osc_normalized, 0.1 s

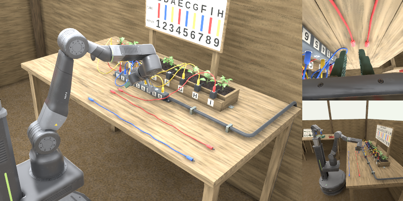R 540 -23 66, 2 70 -71, -100 2 0, 23. Base. Camera -504 -1163 866, 63 59 -50, 70 -71 4

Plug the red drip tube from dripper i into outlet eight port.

[0.004, 0.047, -0.027, 0.000, 0.000, 0.000, 0.57, 0.000, 0.000, 0.000]
